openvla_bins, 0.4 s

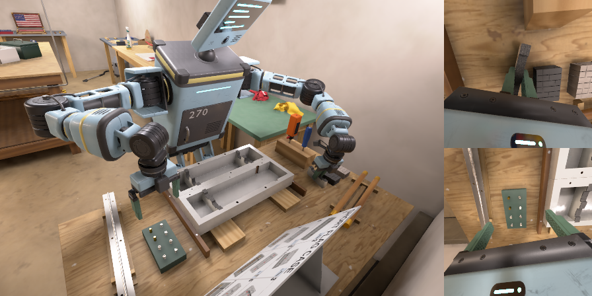R -182 158 631, -6 84 53, 70 -35 63, 110. L 430 126 993, -14 69 71, 95 -11 30, 14. Base. Camera 643, 6 -84 -54

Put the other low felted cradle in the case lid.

128 128 128 128 128 128 255 114 95 102 129 120 123 1 128 128 128
